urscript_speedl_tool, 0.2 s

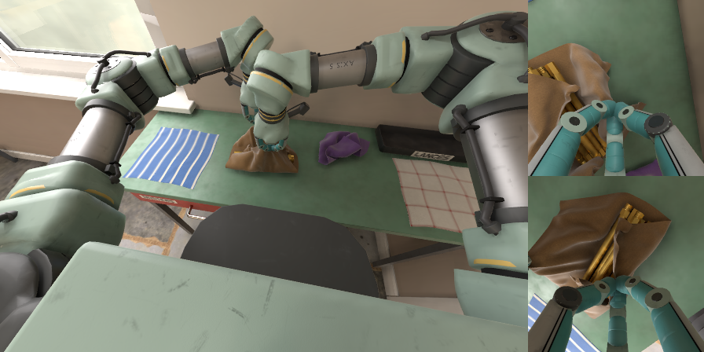R 20 390 370, 2 96 27, -5 27 -96, 0, tips 0 -7 147, 7 3 149, -2 4 148. L -25 393 498, 0 98 19, 1 -19 98, 0, tips 0 4 148, 6 -3 149, -5 -4 148. Base. Head 10 56. Camera 1248, 0 83 56, 100 0 0

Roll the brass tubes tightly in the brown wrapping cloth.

speedl(in_tool([-0.006, 0.046, -0.019, 0.00, 0.00, 0.00]), a=5) # right
rq_move(161) # right
set_thumb([0.000, 0.000, 0.000]) # right
set_index([0.000, 0.000, 0.000]) # right
set_middle([0.000, 0.000, 0.000]) # right
speedl(in_tool([0.000, -0.023, -0.040, 0.00, 0.00, 0.00]), a=5) # left
rq_move(160) # left
set_thumb([0.000, 0.000, 0.000]) # left
set_index([0.000, 0.000, 0.000]) # left
set_middle([0.000, 0.000, 0.000]) # left
set_base([0.000, 0.000, 0.00])
set_head([0.00, 0.00])
